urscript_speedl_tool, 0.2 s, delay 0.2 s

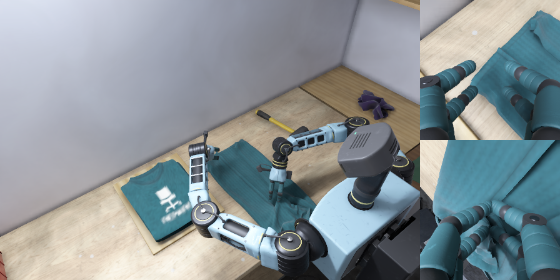R 218 1120 775, -12 86 -49, 24 50 83, 0, tips 18 -2 131, 19 7 132, -19 7 131, -19 -8 131. L -58 1066 987, 13 75 65, 98 0 -19, 32, tips 19 24 131, 19 -24 131, -19 -24 131, -19 24 131. Base. Camera 2049, -3 71 71, 100 5 0

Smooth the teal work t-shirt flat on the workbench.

speedl(in_tool([-0.004, 0.019, 0.006, 0.27, -0.09, -0.14]), a=5) # right
rq_move(255) # right
set_thumb([0.000, 0.000, 0.000]) # right
set_index([0.000, 0.000, 0.000]) # right
set_middle([0.000, 0.000, 0.000]) # right
set_ring([0.000, 0.000, 0.000]) # right
speedl(in_tool([0.000, 0.000, 0.000, 0.00, 0.00, 0.00]), a=5) # left
rq_move(182) # left
set_thumb([0.000, 0.000, 0.000]) # left
set_index([0.000, 0.000, 0.000]) # left
set_middle([0.000, 0.000, 0.000]) # left
set_ring([0.000, 0.000, 0.000]) # left
set_base([0.000, 0.000, 0.00])
